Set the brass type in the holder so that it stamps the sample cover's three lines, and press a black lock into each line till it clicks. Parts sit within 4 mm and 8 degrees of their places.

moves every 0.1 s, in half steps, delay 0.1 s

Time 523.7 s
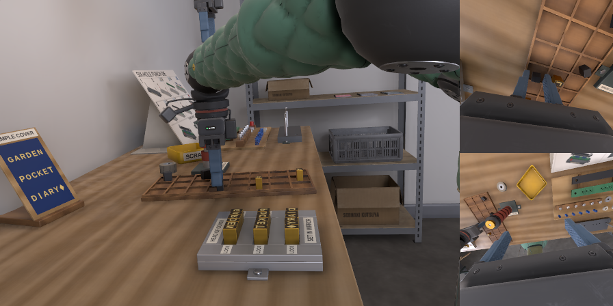C511 R490475526500600500508500600110e587445605 L494549437500600500500500600029e543483321

hold
L502496501500500500471
hold
hold
L503498499
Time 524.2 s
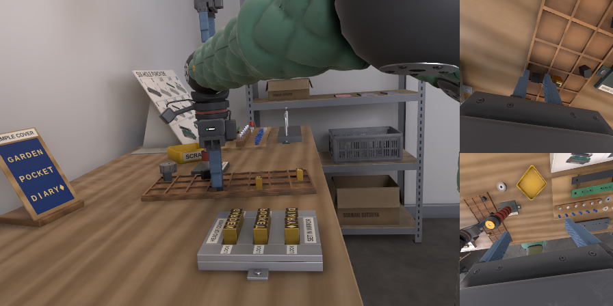C511 R490475526500600500508500600110e587445605 L494549437500600500500500600026e543483321

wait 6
L503500499
hold
hold
L503484499
L501466496
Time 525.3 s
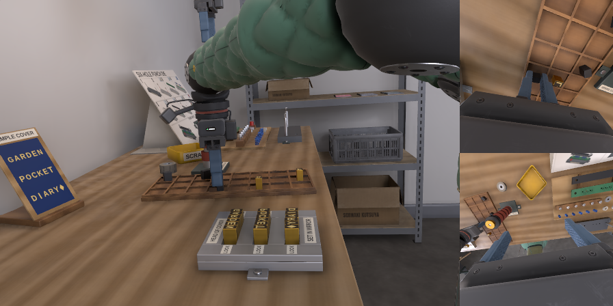C511 R490475526500600500508500600110e587445605 L494549437500600500500500600017e543483321

L502442488
L505430472499498502500e515478486
L510434438500486500500e534478461
L513454408500470500500e550492438
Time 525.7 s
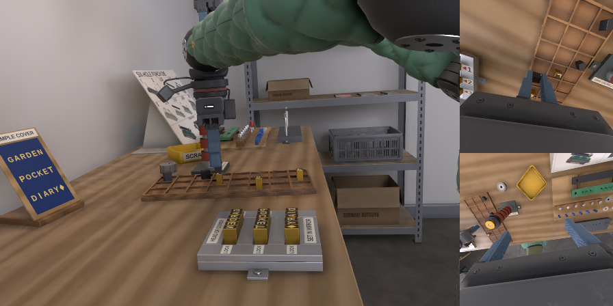C511 R490475526500600500508500600110e587445605 L495537433500600500498500600017e546479318

L513474384500454500500e561508423
L513490378500440500500e565514423
L513496376501432498500e569518424
L513498378500426500500e572518429
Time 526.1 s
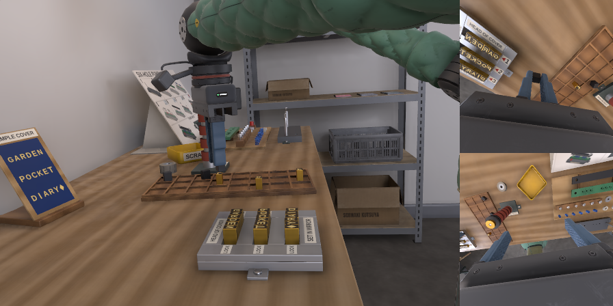C511 R490475525500600500508500600110e587445605 L497533405500600500456500590017e564479297

L513498376500424500500e575518432
L513498382500426500500e570520441
L513502382498422499500e569524445
L513510395498426499500e559528456
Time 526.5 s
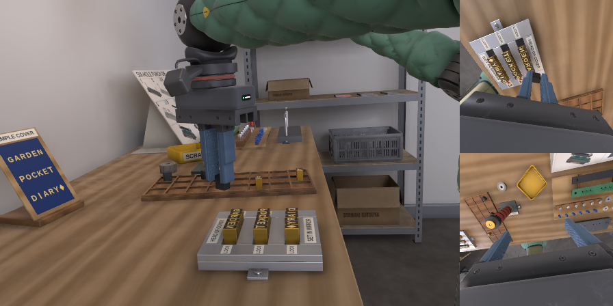C511 R490475525500600500508500600110e586445605 L499533382500600501418499557017e578482285

L510526417500438500500e544530468
L508540444500452500500e528526480
L504540476498470499500e506512494
L503532497498484499500e493508502
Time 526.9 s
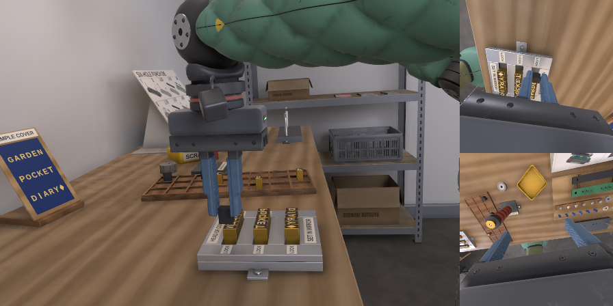C511 R490475525500600500508500600110e586445605 L501540365500600501402500518017e590488276

L502516507500494500500
L503506505
L503500503
hold
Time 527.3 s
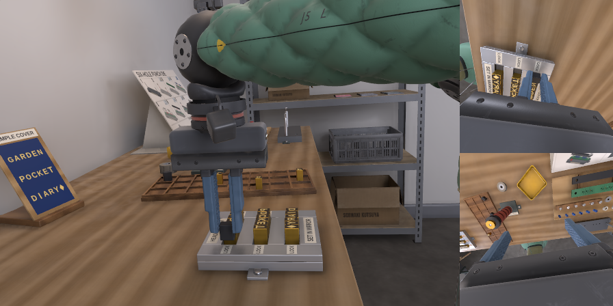C511 R490475525500600500508500600110e586445605 L501545366500600501401500514017e590490276

L501496503
hold
hold
hold
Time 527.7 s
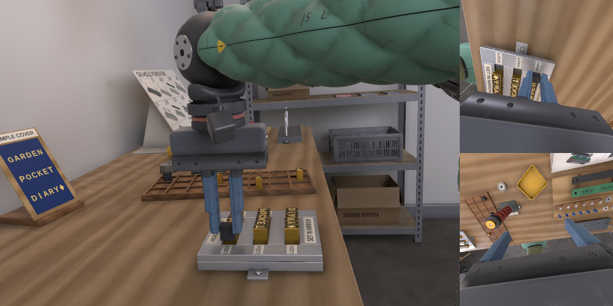C511 R490475525500600500508500600110e586445605 L501545366500600501401500514017e590490276

L503496503
L503494505
hold
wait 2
L501498503
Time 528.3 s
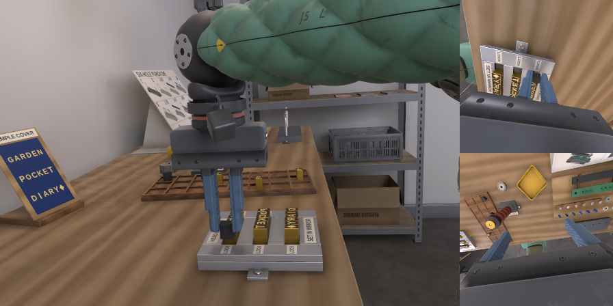C511 R490475525500600500508500600110e586445605 L501544366500600501401500514017e590489276

L503502505
L504506508
L504508506
L503508503
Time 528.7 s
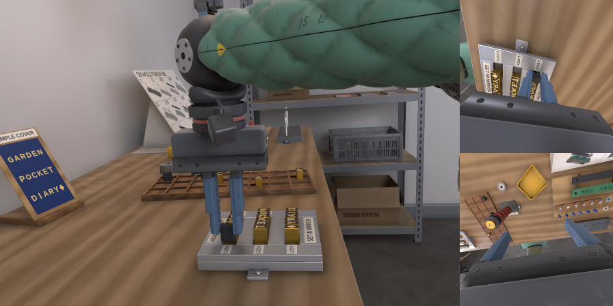C511 R490475525500600500508500600110e586445605 L501546367500600501401500514017e589490276

L502506501
L502504501
L502502501
L502500501
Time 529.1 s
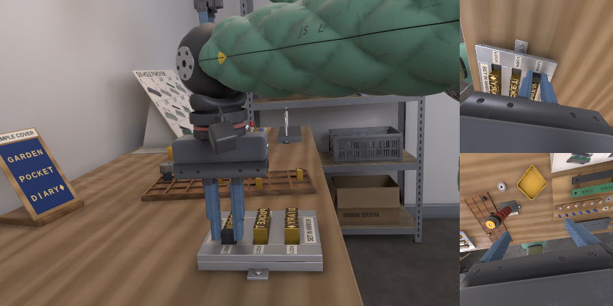C511 R490475525500600500508500600110e586445605 L501548367500600500401500514017e589490276

hold
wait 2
L501502503
L501508503
L501514503
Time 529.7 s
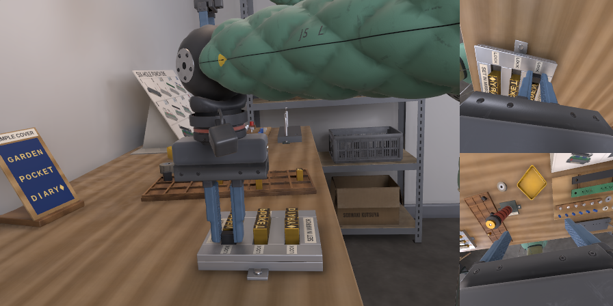C511 R490475525500600500508500600110e586445605 L501548367500600500401500514017e589491276

L502520501
L502522501
hold
hold
L501514503
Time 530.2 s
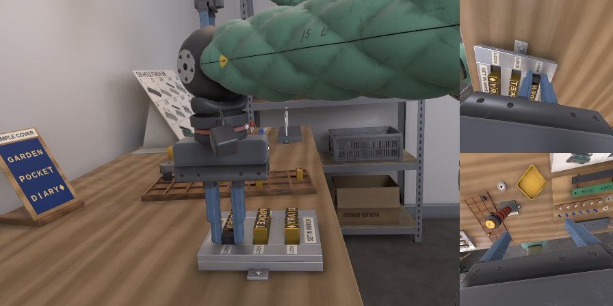C511 R490475525500600500508500600110e586445604 L501548367500600501401500514017e589491276

L501510503
L501504503
L501502503
L501498503
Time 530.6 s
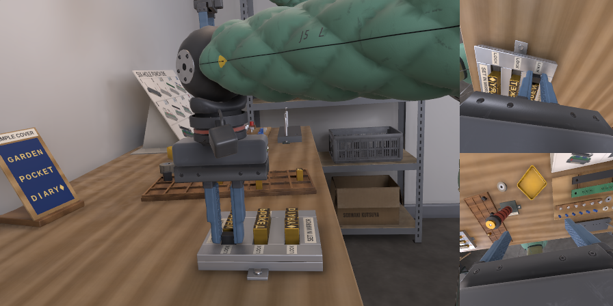C511 R490475525500600500508500600110e586445604 L501548367500600500401500514017e589491276

L501496503
hold
L501494503
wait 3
L504496501500500500512
hold
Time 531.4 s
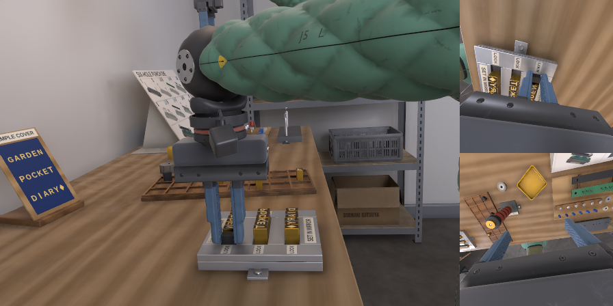C511 R490475525500600500508500600110e586445605 L501548367500600500401500514017e589491276

hold
hold
hold
hold
L501482503
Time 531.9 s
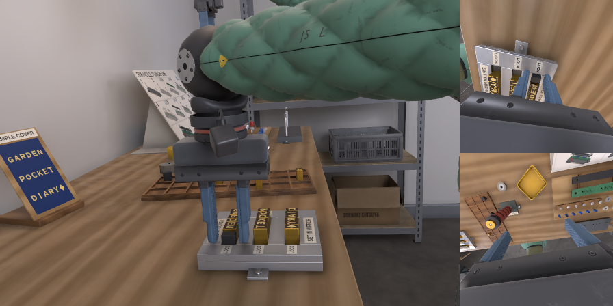C511 R490475525500600500508500600110e586445605 L501548367500600501401500514029e589491276

L500464506500498500500e486484510
L498450525500492500500e475476517
L496446549500484500500e456470532
L490456581500478500500e434466548
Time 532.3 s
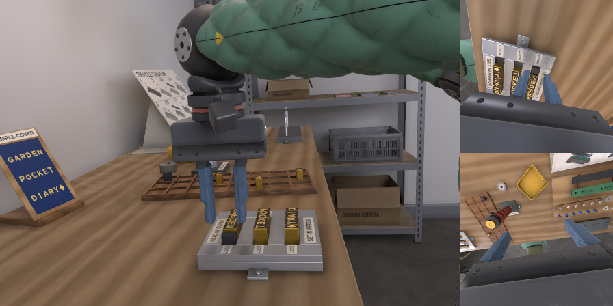C511 R490475525500600500508500600110e586445605 L501541370500600501400500510029e588488277

L485472604499476502500e419462562
L482486620500474500500
L484494621500474500500
L483496623500476500500e409472586
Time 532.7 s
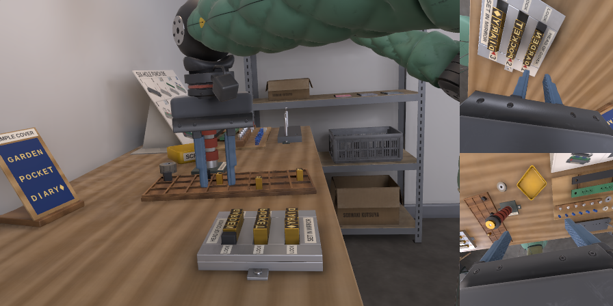C511 R490475525500600500508500600110e586445605 L497536396500600500401500489029e569479292

L483496623500476500500e414470590
L484494627500474500500e413474598
L484496627500474500500e416482601
L482496625501476503500e424482603
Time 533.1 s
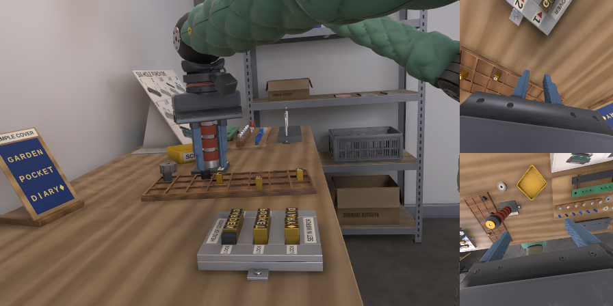C511 R490475525500600500508500600110e586445605 L493536422501600499404500470029e553473311

L483498623501476503500e427488608
L485500617502474501500e433492608
L485504611502474501500e440494605
L487508592500476500500e451500591
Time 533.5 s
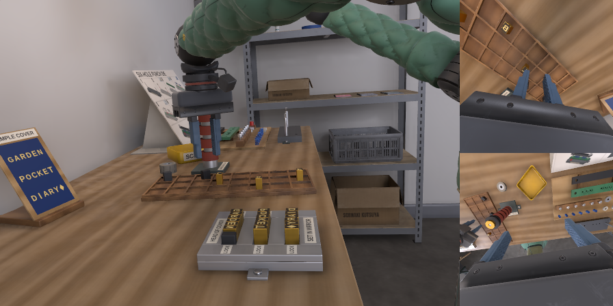C511 R490475526500600500508500600110e587445605 L490536445500600500411500455029e543469328

L491514573500478500500e461508575
L495520542502484501500e474514546
L499522515502490501500
L502516501502494501500
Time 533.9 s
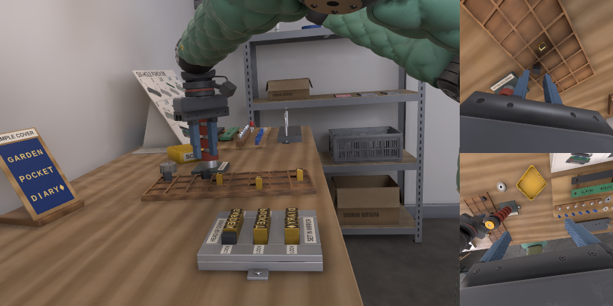C511 R490475526500600500508500600110e586444605 L487541459500600500418500442029e535469343

L503508499
L501502498
hold
hold
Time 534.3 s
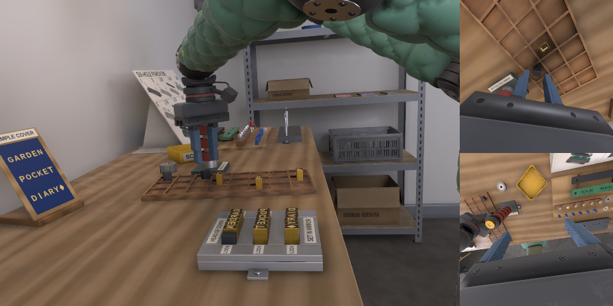C511 R490475526500600500508500600110e587444605 L487543459500600500419500441029e535470343

hold
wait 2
L503498497
L502498494
L502498494
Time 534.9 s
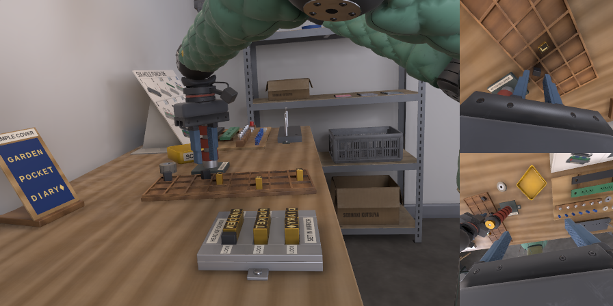C511 R490475526500600500508500600110e587445605 L487543459500600500419500441029e535470343

hold
hold
L501510498499496502500
L501524498499494502500
L503528499500494500500
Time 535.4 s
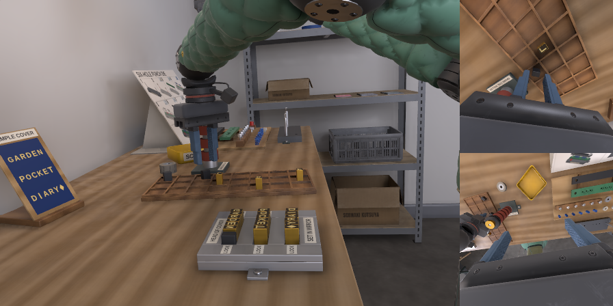C511 R490475526500600500508500600110e587445605 L487543459500600500420500441029e535470342

L503522497
L501514496
L501508498
L503502499
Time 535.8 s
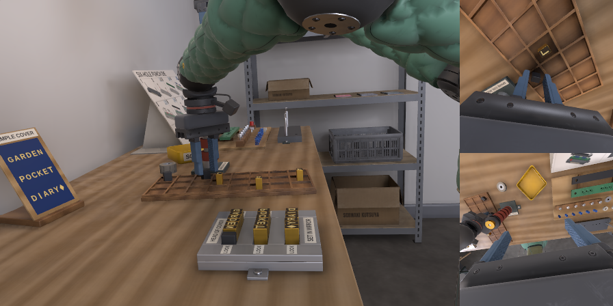C511 R490475526500600500508500600110e587445605 L487549458500600500421500439029e534473342

hold
L503496499500500500471
hold
hold
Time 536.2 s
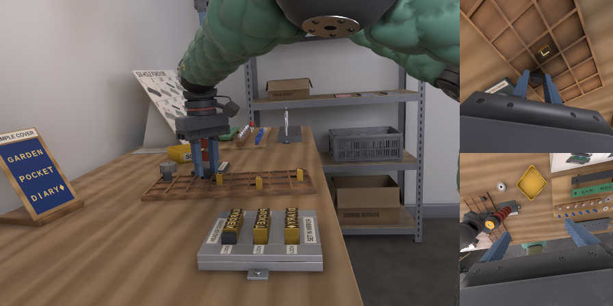C511 R490475526500600500508500600110e587445605 L487550459500600500421500439029e534473343

L501498496
hold
hold
hold
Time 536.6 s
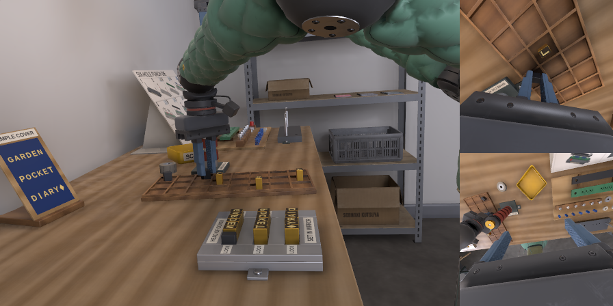C511 R490475526500600500508500600110e587445605 L487549458500600500421500439017e534473342

L503482499e497496510
L503464497e502486507
L505444485e508482494
L511432466500502500500e516484476
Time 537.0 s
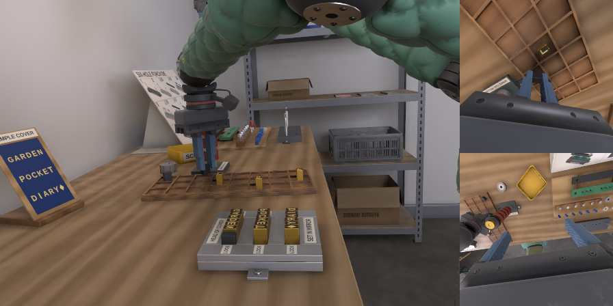C511 R490475526500600500508500600110e587445605 L488543457500600500421500438017e536469341

L519438437500510500500e527490450
L526454408500518500500e539500426
L530472390500522500500e546514412
L532486382500524500500e551522407
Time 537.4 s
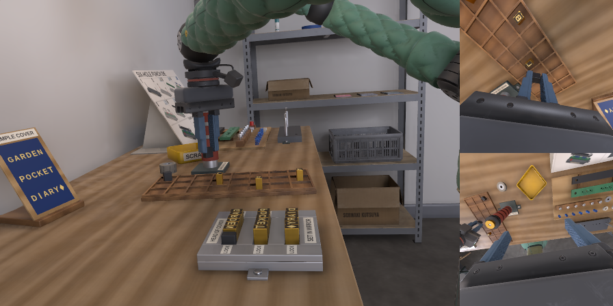C511 R490475526500600500508500600110e586444605 L491534443499600500416499446017e542467331

L530494382501526498500e555526409
L530498383499526497500e558528412
L532498382498526499500e563528416
L532498382498526499500e567532417
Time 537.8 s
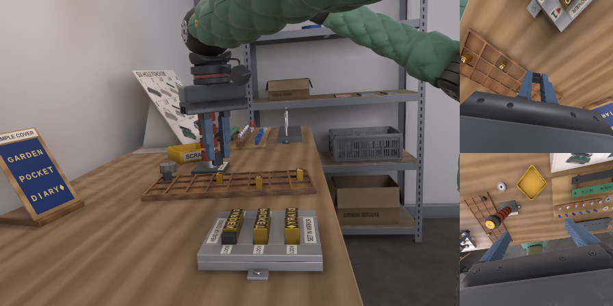C511 R490475526500600500508500600110e587445605 L497533418500600500407500463017e555471309

L532496384500526500500e570534422
L530496382500528500500e575536424
L532498382500528500500e578538429
L532500384498526499500e575538438
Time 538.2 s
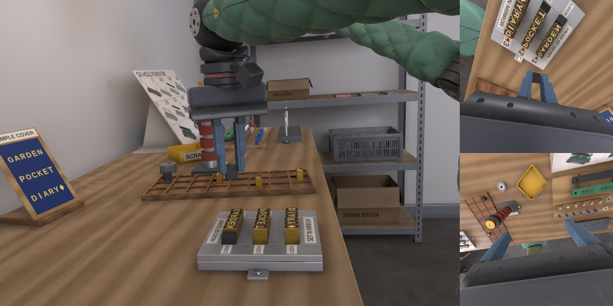C511 R490475525500600500508500600110e586445605 L504533392500600501402500483017e573478290

L530506390498526499500e573540444
L527514397498526499500e571540450
L522526421498524499500e554536463
L517536442497522501500e537530476
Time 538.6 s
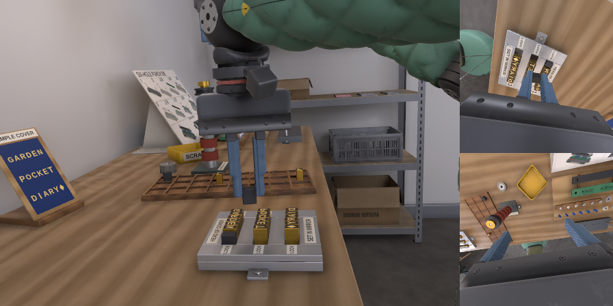C511 R490475525500600500508500600110e586445605 L510537367500600500400500504017e595488274

L511536474498518499500
L506530496500512500500
L502518507
L503508505
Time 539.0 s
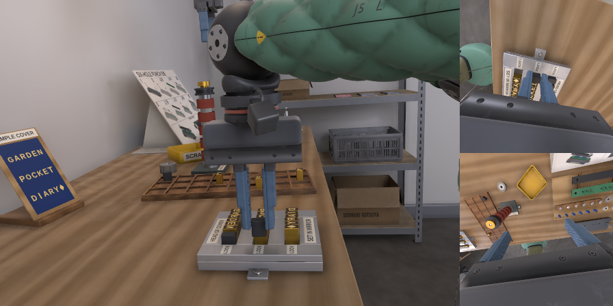C511 R490475525500600500508500600110e586445605 L511544364500600500401500513017e597491272

hold
hold
hold
hold
hold
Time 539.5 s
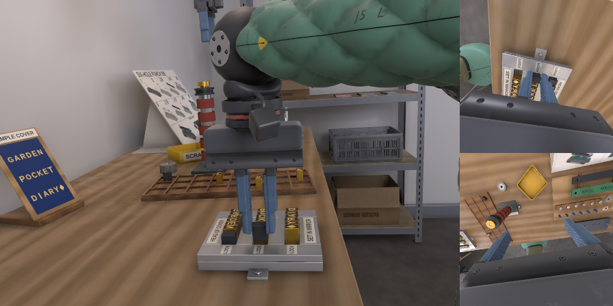C511 R490475525500600500508500600110e586445605 L511544364500600500401500513017e598492272

L501496503
L501496504
L502496507
hold
hold
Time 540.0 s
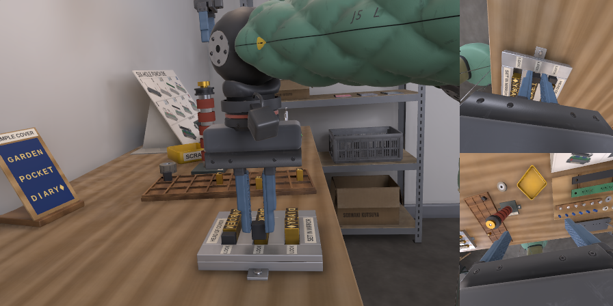C511 R490475525500600500508500600110e586445605 L511544365500600500401500513017e597492272

hold
L501498503
L502502507
L503504509
L504506506
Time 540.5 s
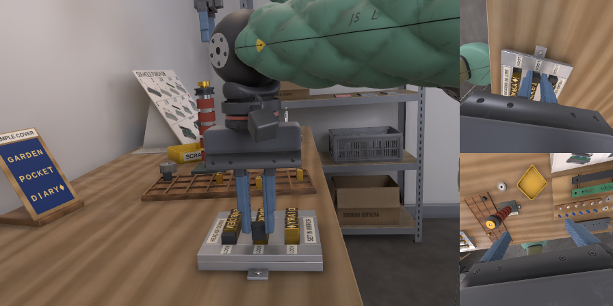C511 R490475525500600500508500600110e586445605 L511545365500600500401500513017e597492272

L503508503500502500500
L502508501
L502506501
L502502501
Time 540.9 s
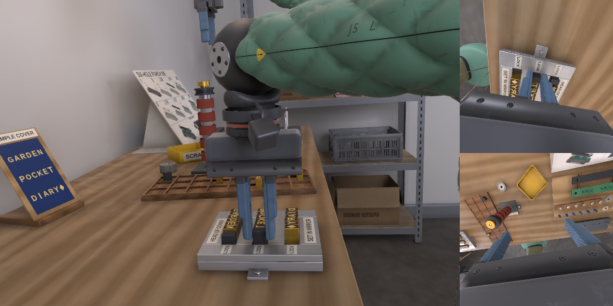C511 R490475525500600500508500600110e586445605 L511547366500600500401500514017e596492272

hold
hold
L502502501
L502510501
L502514501
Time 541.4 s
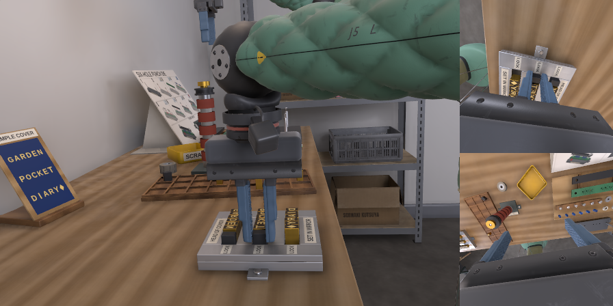C511 R490475525500600500508500600110e586445605 L511548365500600500401500514017e596493272

L502520501
L502520501
L502520501498500499500
hold
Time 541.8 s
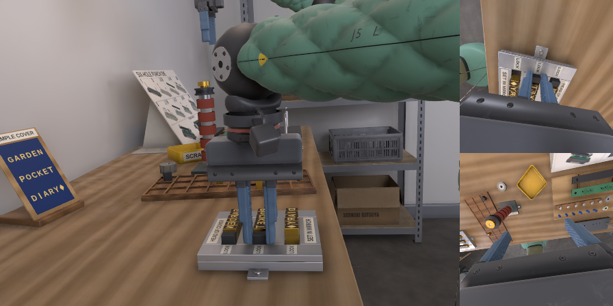C511 R491475525500600500508500600110e586445604 L511548366500600500401499514017e596493272

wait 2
L502514501
L502508501
L502504501
L502500501
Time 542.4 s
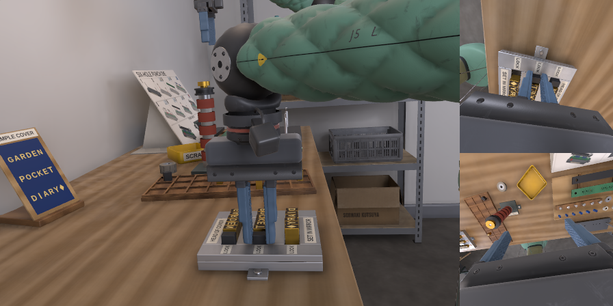C511 R490475525500600500508500600110e586445604 L511548366500600500401500514017e596493272

L502498501
L502496501
hold
L502494501
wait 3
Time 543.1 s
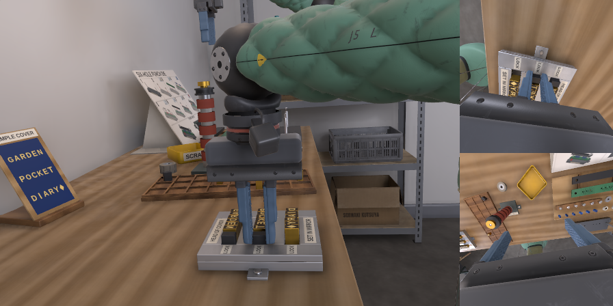C511 R490475525500600500508500600110e586445605 L511548366500600500401500514017e596493272

L504496501498500499512
hold
hold
hold
hold
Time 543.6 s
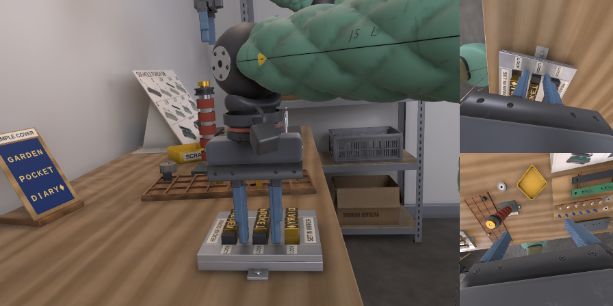C511 R490475525500600500508500600110e586445605 L511548365500600500401500514029e596493272

hold
L501482503e492486504
L500466506
L493450523499494502500
L481446544500488500500
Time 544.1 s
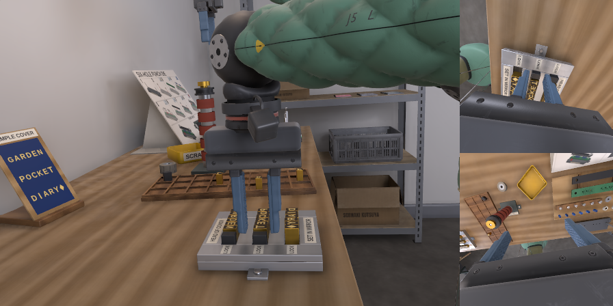C511 R490475525500600500508500600110e586445605 L511543367500600500401500512029e595490273

L466454573500484500500
L454472594500482500500e405458564
L450486608500482500500e397460576
L449490612500484500500e397466582
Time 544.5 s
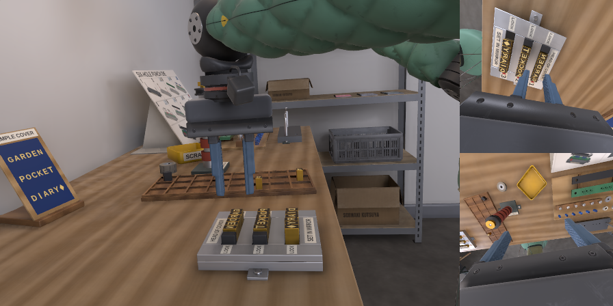C511 R490475525500600500508500600110e586445605 L503536383500600500400500501029e583484281

L449494612501484503500e400474587
L448496613501482503500e402476594
L449498612500482500500e407480598
L448496613500484500500e409486603
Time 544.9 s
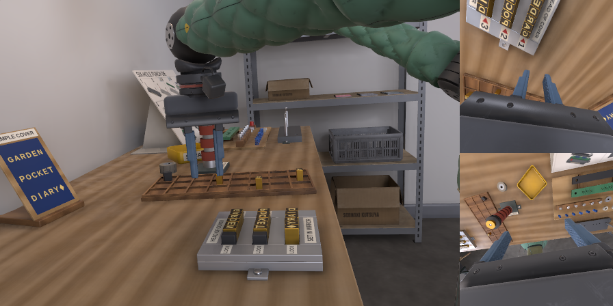C511 R490475525500600500508500600110e586445605 L491536407500600500401500488029e563476298

L449496612501484503500e418488603
L449498612501482503500e423490607
L449498610502482501500e428494611
L447496611500484500500e430498616
